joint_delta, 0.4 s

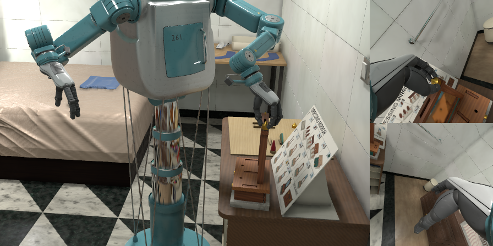R joints -43 33 72 123 76 -84 -21, 189 -540 395, -1 1 -100, 100 -1 -1, 96, tips 15 -12 123, 21 106 124, 4 106 125. L joints 75 7 -98 81 36 -79 96, 519 3 309, 4 1 -100, -98 -20 -4, 18, tips 16 -29 124, 24 -62 125, 6 -63 124. Torso joints 553. Base. Camera 1310 -1065 832, -69 62 -38, 66 75 1

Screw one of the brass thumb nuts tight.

R500500500500500500501500t500500500i500500500 L538601457551576789179484t499490497i499506498m500503499 B500500500
